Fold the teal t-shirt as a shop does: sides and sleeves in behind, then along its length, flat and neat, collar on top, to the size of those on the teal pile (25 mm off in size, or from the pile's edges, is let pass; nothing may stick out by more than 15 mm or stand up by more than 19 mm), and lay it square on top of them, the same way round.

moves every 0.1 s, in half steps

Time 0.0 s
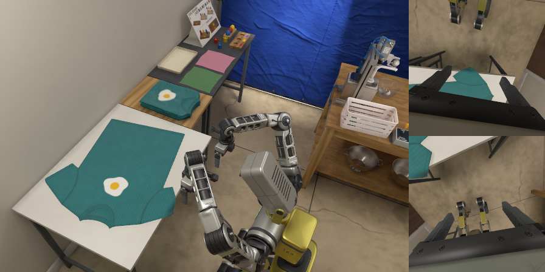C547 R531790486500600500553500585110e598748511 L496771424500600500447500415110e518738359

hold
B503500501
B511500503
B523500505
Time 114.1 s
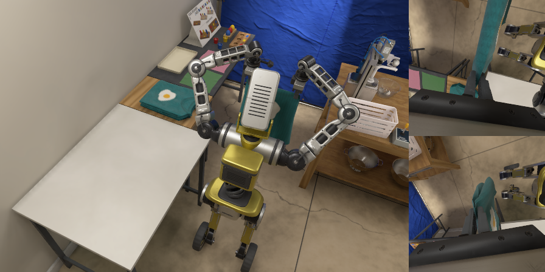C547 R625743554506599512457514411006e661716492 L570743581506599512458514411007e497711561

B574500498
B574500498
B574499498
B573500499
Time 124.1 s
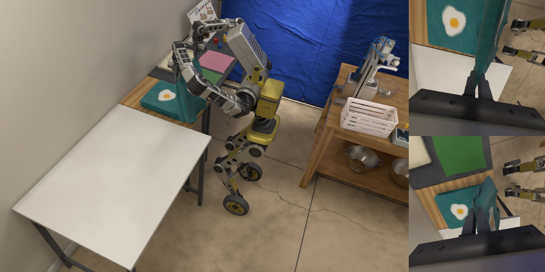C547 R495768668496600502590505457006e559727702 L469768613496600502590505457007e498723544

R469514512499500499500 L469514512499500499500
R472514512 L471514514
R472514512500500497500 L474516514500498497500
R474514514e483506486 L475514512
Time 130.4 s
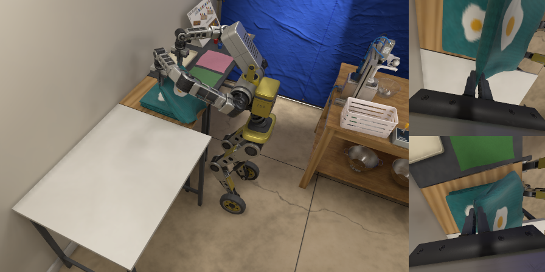C547 R468787680495600502590505457006e540739700 L442787625495600502590505457007e483734563

R474524514503500506500 L473524511503500506500
R473526511503498506500 L471524511503500506500
R472526512503500506500 L472526512503498506500
R471526514503500506500 L472528512503500506500
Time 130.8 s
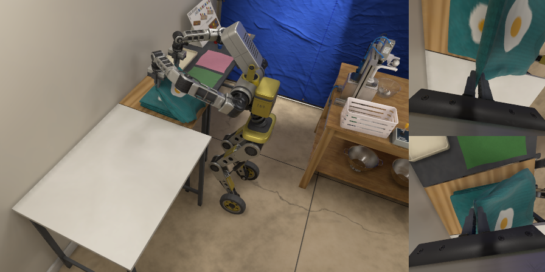C547 R462793683491600504590510457006e537742699 L436793628491600504590510458007e482738566

R472528512503500506500 L472528512503500506500
R472530512503500506500 L471528514503500506500
R471530514502500507500 L471530514503500506500
R471530514502500507500 L471532514504500507500
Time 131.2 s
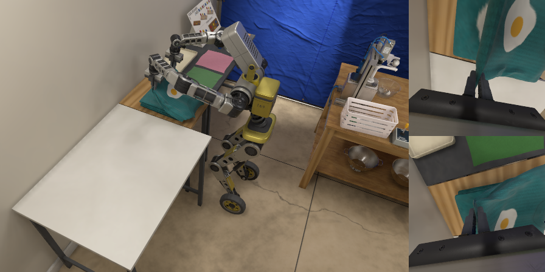C547 R456799686487599505590514458006e534746697 L430799631488599506590514458007e480742569

R474532514504500507500 L474532514503500508500
R474534514504500507500 L472532512503500508500
R474534514504500507500 L474534514504500507500
R472532512503500508500 L474534514504500507500
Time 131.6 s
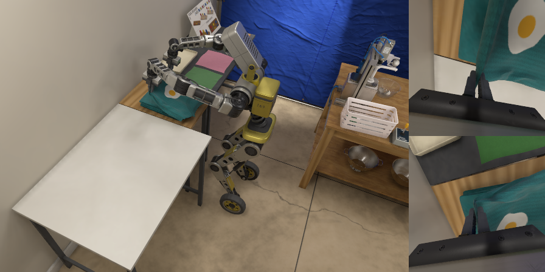C547 R450806689483598508589519458006e531751695 L424806633483598509589519458007e479747572

R473532511503500508500 L475532512502500507500
R476532513503500506500 L476530511502498507500
R476532511503500506500 L476530511504500507500
R478530509503500508500 L478532509504500507500
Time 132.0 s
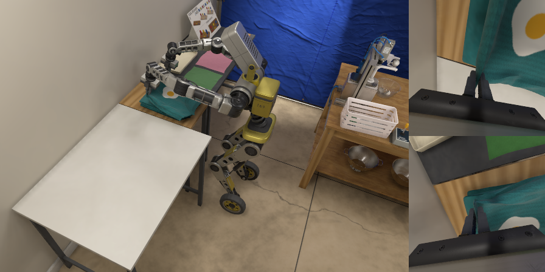C547 R445813691478597510588524458006e529756693 L419813636478597511588525459007e478752576

R480530509503500508500 L478530509504500507500
R480530509503500506500 L480530509503500506500
R479528508503500506500 L480528509503500506500
R482526508503500506500 L483528509502500507500
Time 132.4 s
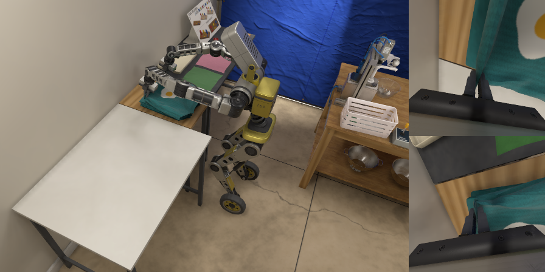C547 R441819693474596512586529459006e527760691 L415819637474596513587529459007e478757578

R485524508503500506500 L485524508502500507500
R486524506503500506500 L486522506503500506500
R486522506503500506500 L486522506
R488522507502500504500 L487522505502500504500
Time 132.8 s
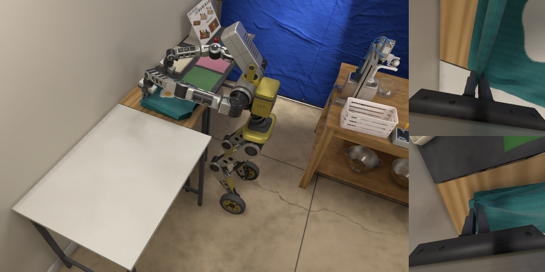C547 R438824694471595514585533460006e526764689 L412824639471595514586532460007e478761580

R489520506502500504500 L489520506502500504500
R492516503 L492518503502498504500
R493510502 L494510503
hold
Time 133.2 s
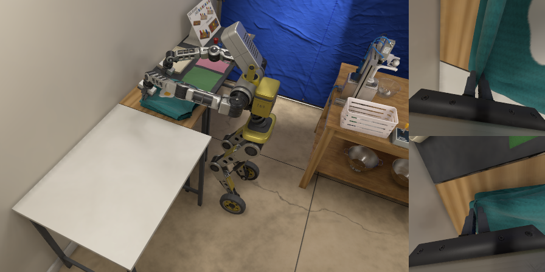C547 R436827695469594514585534460007e525767687 L410827639469594514585534460007e478764582

R500500500
hold
R499500501501500501500
hold
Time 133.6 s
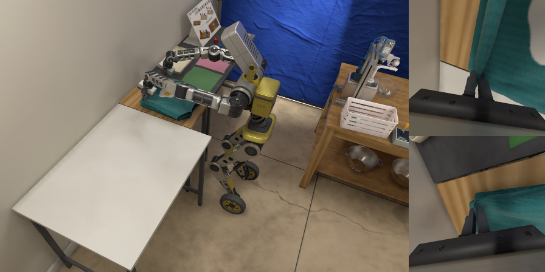C547 R436827695469594515585534460007e525767687 L410827640469594514585534460007e478764582

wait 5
R499502501
hold
hold
hold
hold
R504490498499500499500 L504490498
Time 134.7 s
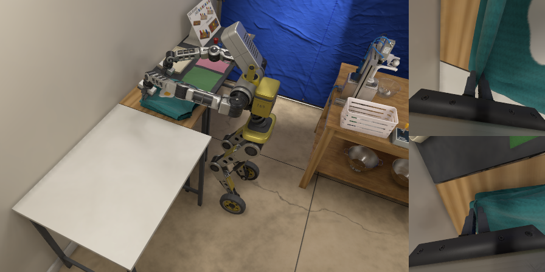C547 R436827695469594515585534460006e525767687 L411827640469594514585534460007e478764582

R510478495 L508478497500500497500
R513472495498500496500 L511472494498500496500
R513472495498500496500 L512472493498500496500
R512470493498500496500 L514470494498500496500
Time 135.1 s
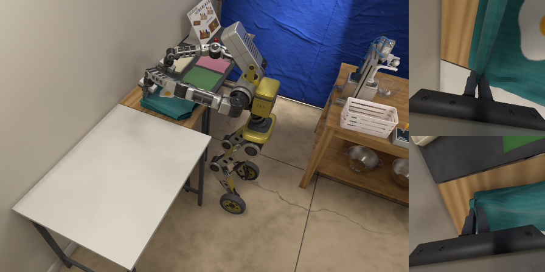C547 R439821694472595514586532459006e526763689 L413821638471595513586532460007e478760580

R515468492498500496500 L514468494498500496500
R515468492497500494500 L517468494497500494500e504474493
R517468491497500494500 L517468491497500494500e504470493
R518466492497500494500 L518466492497500494500
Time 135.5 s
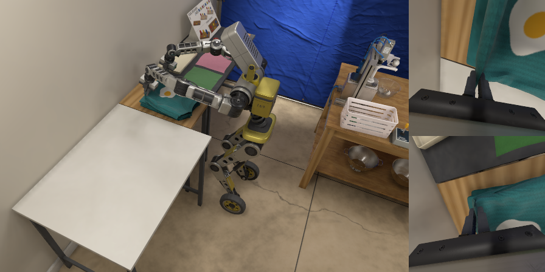C547 R442814692475596512587528459006e528759691 L416814637475596512587528459007e479754578

R521464492498500496500 L520464491498500496500
R521464492498500496500 L522464491498500496500
R522464491497500494500 L524462489497500494500
R524462489497500494500 L524462489497500494500
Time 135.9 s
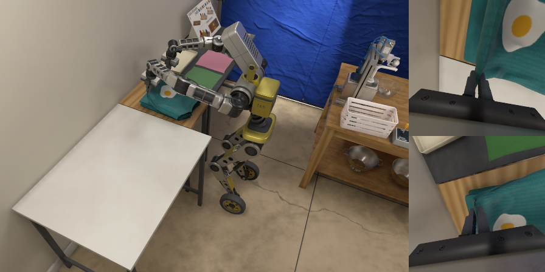C547 R447807690478597510588524458006e530753694 L421806635478597510588524459007e479748574

R525462488497500494500 L524462489497500494500
R526460486497500494500e513468507 L527460489498500493500
R528460488496500493500 L528460488498500493500
R531458488496498493500 L529458486498500493500
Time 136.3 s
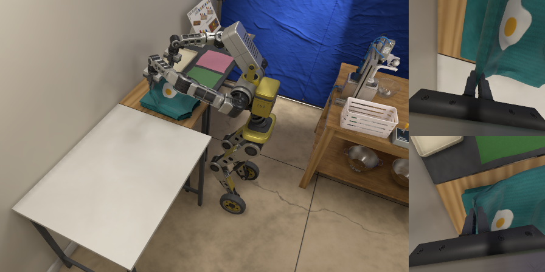C547 R453798688482598508589519458006e533747696 L427798632482598509589520458007e480743571

R531458488496498493500 L532458486498500493500
R532456486496500496500 L532458486498500493500
R533458485496500496500 L535458486498500493500
R536456485496500493500 L535456486498500493500
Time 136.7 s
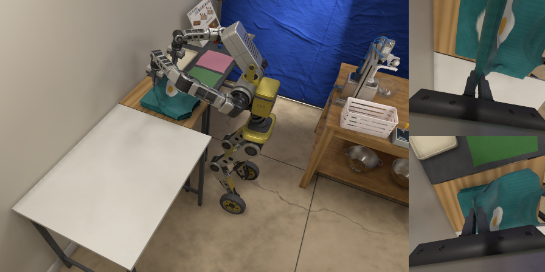C547 R460789685486599505590515458006e537742699 L434789629487599508590515458007e482738566

R535456483496500493500 L536456485498500493500
R536456485496500496500 L538456486500500494500
R539456485 L539456485500500494500
R539454485497500497500 L539454485
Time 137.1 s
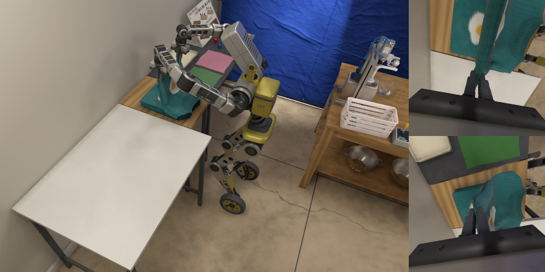C547 R468780681488599502590512458006e541736701 L442779626491599507590511458007e484733561

R538454483 L539454485500502497500
R539452482497500500500 L539452485501502499500
R540450483 L540448483503500500500e520470472
R540446483499500501500 L540444483e523470475
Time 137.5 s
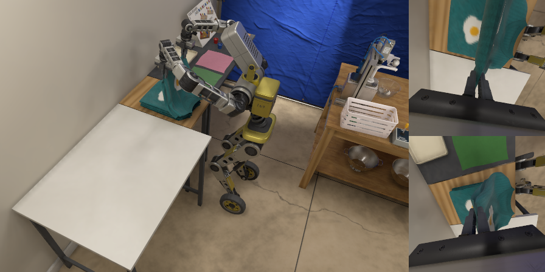C547 R476769678488599501590511458006e547731703 L450769623491599509590512458007e488727555

R542444482499500501500 L540444483501500499500e522472477
R542442482497498503500 L542444485504500498500
R543442483 L543444483
R545446482499500501500e531472499 L546444483503500500500
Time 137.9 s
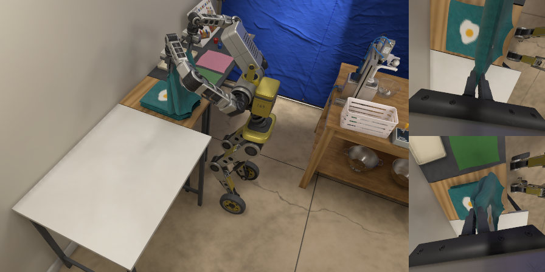C547 R485757674486599500590513458006e553725705 L460757619491599511590513458007e492722550

R545450482499500501500e534472499 L546448483
R548454481499500501500 L549454483503502500500
R549460480499500501500 L549460483
R550470481499500501500 L550470481503500500500
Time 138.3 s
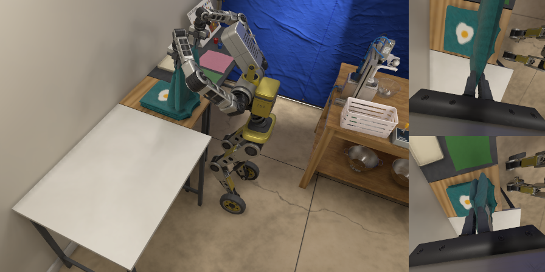C547 R495748670484599499590514458006e560720705 L470747615491599513590514458007e497718545

R552478480499500501500 L553478481
R555486480 L555488480e522490468
R559494478497498500500 L560494480501500499500e522492468
R566500479 L566500479e520496467
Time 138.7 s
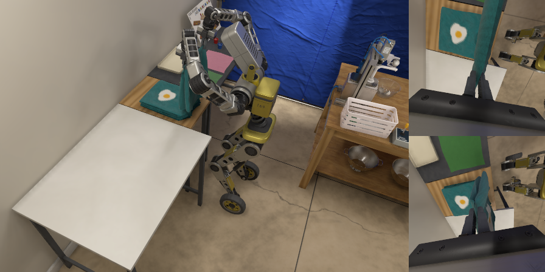C547 R507746665483599498590514458006e568719708 L482745611491599514590514458007e501716538

R570502478497500497500 L569500479500500497500e519498468
R571500479497500497500 L571500479501500496500e519496471
R570502481497500497500 L570502481500500494500e519496474
R563502482497500497500 L565502484
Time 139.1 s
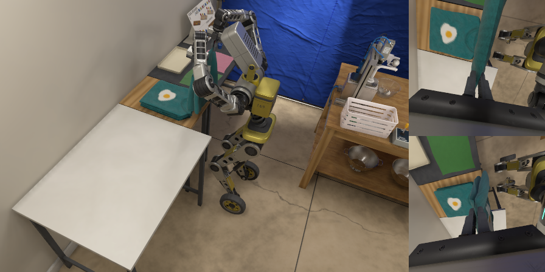C547 R522746661484599496590513458006e576719712 L497746607493599514590512458007e505715532

R555504486497500494500 L558504485498500496500
R548514487496500493500 L548516487498500493500
R542530490497500492500e520506513 L541530489497500492500
R538548492495500490500e518512516 L536546490494500489500
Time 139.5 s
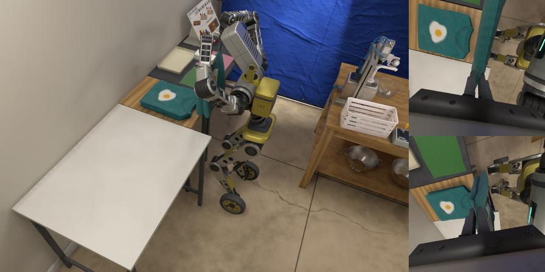C547 R532751659489599494590508458006e581720714 L507750604497599512590508458007e507716528

R532560492494500489500e509520520 L534560493495500487500
R525566494495500490500e503524520 L525568494497500489500e476526494
R518566495497500492500e502522518 L518568495497500492500e470530497
R511564497e499520516 L511562497e477524498
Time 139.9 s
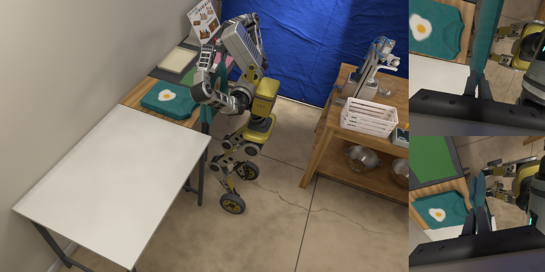C547 R537765657495599491590500457006e583724718 L512765603504599510591500458007e503720527

R504560498e498520514 L504558498e487516496
R501556499e496518513 L501556499
R501556499e496516510 L501556499
R501556499e496516510 L501556499
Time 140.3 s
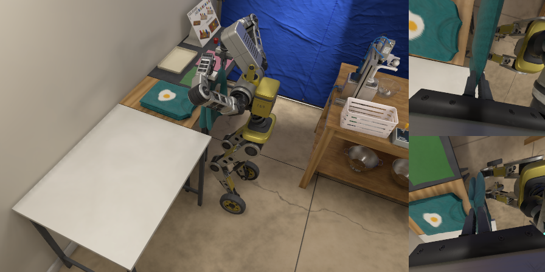C547 R538777657495599491590500457006e582728721 L513777603504599510591500458007e500723526

R503556500e493516510 L501556499
R501554499e492514509 L501554499
R501552499 L501552499
R501552499 L501552499
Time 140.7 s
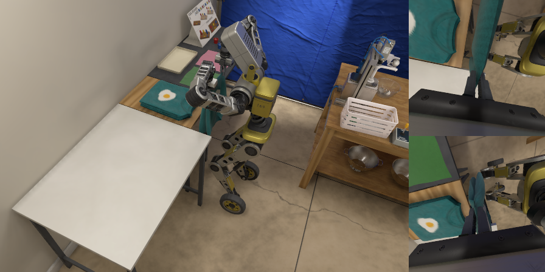C547 R538789657496599491590500457006e580731722 L513789603504599510591500458007e497726527

R500550500 L500550500
R500548500 L500548500
R501548499 L500548500
R499546499 L499546499
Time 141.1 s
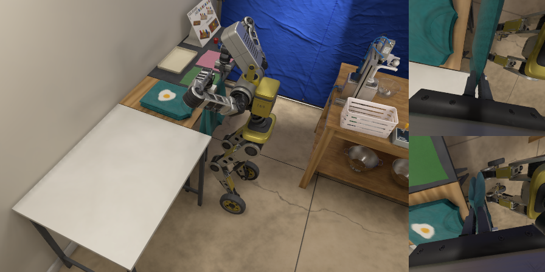C547 R538799657496599491590500457006e577734724 L513799603504599510591500458007e494729529

R497544500e487510502 L499544499e490508510
R496540499499500499500e486510500 L496540499e490506510
R496538499e483512501 L494538497499500499500e489510509
R494538497499500499500e479514499 L493538496
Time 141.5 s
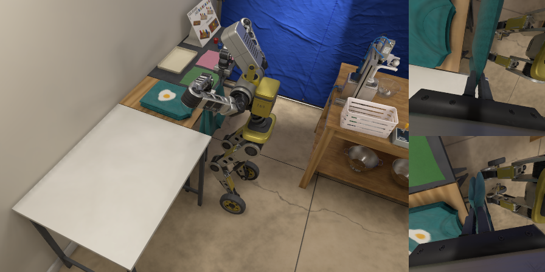C547 R537808656496599490590499457006e573737724 L512808602505599509591499458007e491731531

R491538497499500499500e479514499 L491538497500500497500
R491536497497500497500 L491536497500500497500
R491534497498500496500 L491534497498500496500
R491530497 L491530497
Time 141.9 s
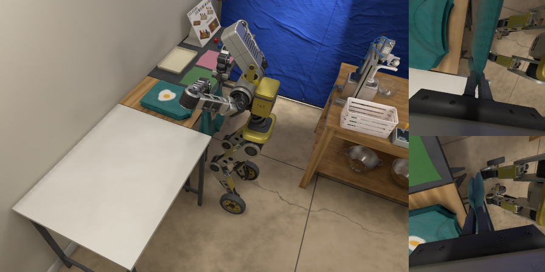C547 R535816656499599489591497458006e568740724 L510816602507599508591497458007e488735532

R491530497499500499500 L491528497499500499500
R493528499499500499500 L493528499499500499500
R493526499500500497500 L493526499500500497500
L496516499
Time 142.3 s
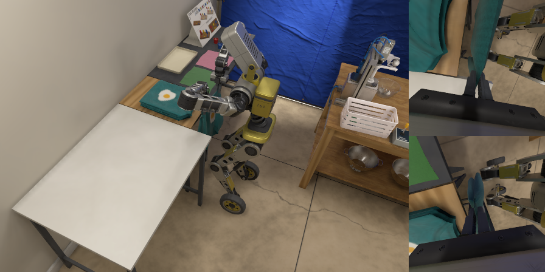C547 R534822655500599489590495458006e564743723 L509821601509599507591495458007e486738533

R499504499
hold
hold
hold
hold
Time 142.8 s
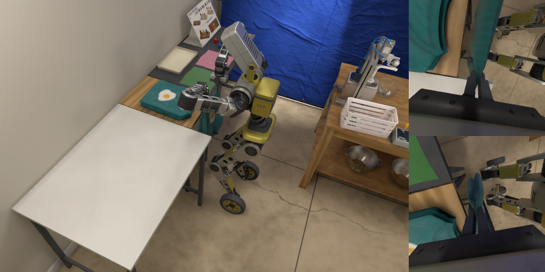C547 R534822655500599489590495458006e563743723 L509822601509599508591495458007e486739533

hold
R500498500
R500498500499500499500
hold
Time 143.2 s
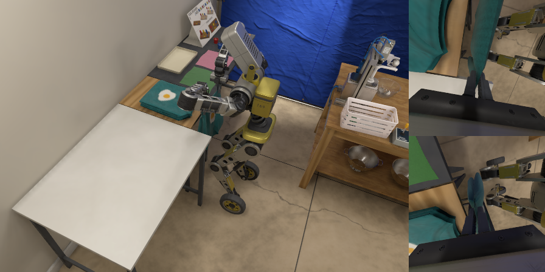C547 R534822655501599488590495458006e564744723 L509822601509599508591495458007e486739533

hold
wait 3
R499506499 L497508497499500499500
R494514497499500499500 L494514497
R493518496 L493518496500500497500
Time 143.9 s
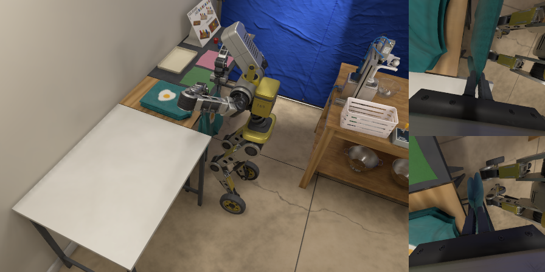C547 R533823655501599488590494458006e563744723 L508823601509599507590494458007e486740533

R491518495499500499500 L493518496498500496500
R491518495500500497500 L491518495
R490518499498500496500 L490518496499500499500
R489518498e489506495 L489518498500500497500e493524496
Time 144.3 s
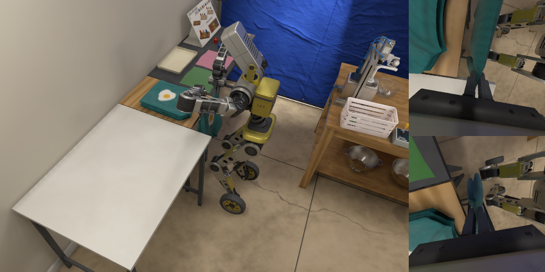C547 R531827654503599487590492458006e559747722 L506827600511599506590492458007e484742533

R489518498497500497500e487504493 L487518499498500496500e491528495
R487518499e486508495 L487518499e493522499
R486516500498500496500 L487516499497500497500
R486516500498500496500 L486514500498500496500
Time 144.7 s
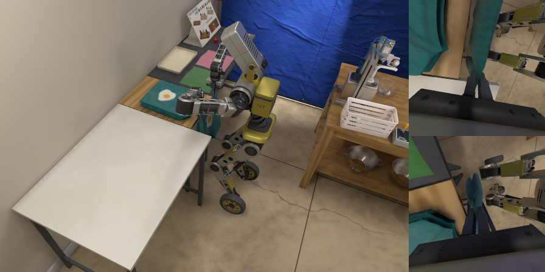C547 R529831654505599486590489458006e556748721 L503831600514599505590490458007e483747533

R484514499498500496500 L483514501498500496500
R483510501497500497500 L483512501498500496500
R483508503497500497500 L483510503498500496500
R482508505497500494500 L482508505497500494500
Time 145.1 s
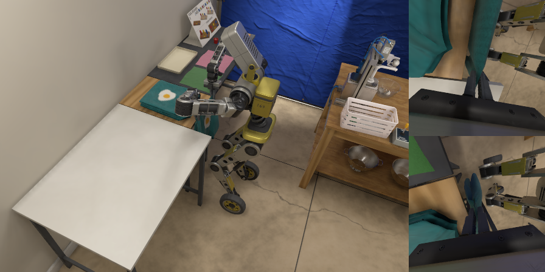C547 R525833654508598484590486458006e554751720 L500834600517598504590486458007e482749533

R478508506498500493500 L478506506497500494500
R475506506497500494500 L475504506497500494500
R472504507497500494500 L473504508497500494500
R472502509497500494500 L472504509497500494500
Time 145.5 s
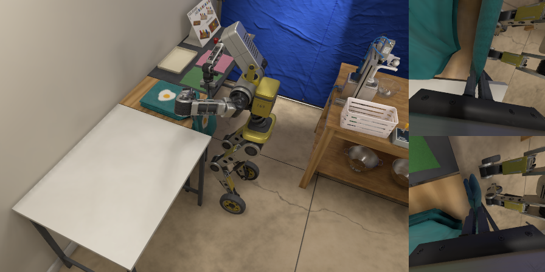C547 R520835656513598482589481458006e552753719 L495835602521598501589481458007e481751535

R472502512 L471502511498500496500
R472496512 L472496512
R473490511 L475490512
R473484511 L475484512
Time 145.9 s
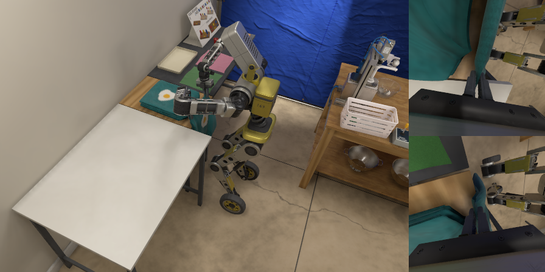C547 R514834658514597482589479459006e551755719 L489834604523597501589479458007e480752538

R472482512 L473480511
R474482514 L472482512
R471484514 L471484514
R469488515 L471488514
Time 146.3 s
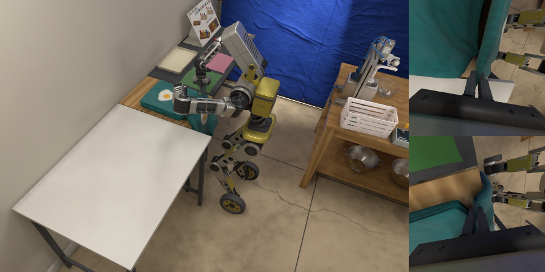C547 R508830661514597482589480459006e550754718 L483830607523597501589479458007e479751540

R468492514 L469492515e498494517
R468494514e490496490 L468494514
R468494514 L465494514
R467496515 L467496515
